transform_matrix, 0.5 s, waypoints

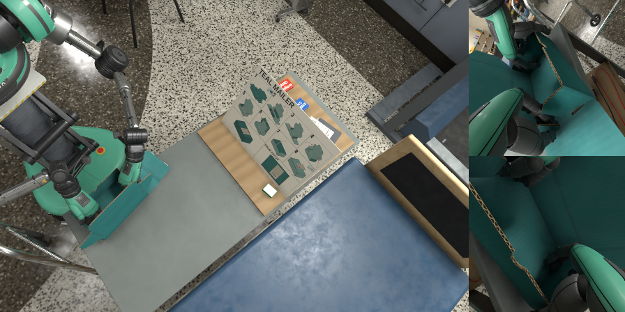R 472 -161 28, -11 -42 -90, 99 4 -14, 76, tips 15 1 124, 24 92 126, 5 91 125, -11 40 66, -21 39 60. L 548 20 21, 38 -3 -92, 3 100 -2, 0, tips 15 -38 124, 25 -49 125, 7 -51 124, -10 -42 56, -22 -42 51. Base. Camera 910 -120 1141, -11 37 -92, 84 53 12
right matrix: -0.095 0.989 -0.110 0.472 0.907 0.040 -0.420 -0.161 -0.411 -0.140 -0.901 0.028; gripper: 0.076; thumb: 0.015 0.001 0.124; index: 0.024 0.092 0.126; middle: 0.005 0.091 0.125; ring: -0.011 0.040 0.066; little: -0.021 0.039 0.060
left matrix: -0.924 0.034 0.380 0.548 0.023 0.999 -0.034 0.020 -0.381 -0.022 -0.924 0.021; gripper: 0.000; thumb: 0.015 -0.038 0.124; index: 0.025 -0.049 0.125; middle: 0.007 -0.051 0.124; ring: -0.010 -0.042 0.056; little: -0.022 -0.042 0.051
base: 0.000 0.000 0.000

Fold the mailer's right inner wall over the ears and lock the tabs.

right matrix: 0.017 0.992 -0.128 0.474 0.979 -0.042 -0.200 -0.164 -0.203 -0.122 -0.971 0.026; gripper: 0.073; thumb: 0.016 0.004 0.124; index: 0.024 0.091 0.126; middle: 0.005 0.092 0.126; ring: -0.011 0.041 0.067
left matrix: -0.930 0.035 0.366 0.549 0.033 0.999 -0.011 0.026 -0.366 0.002 -0.931 0.007; thumb: 0.019 -0.066 0.111; index: 0.019 -0.036 0.119; middle: 0.005 -0.040 0.118; little: -0.021 -0.042 0.051
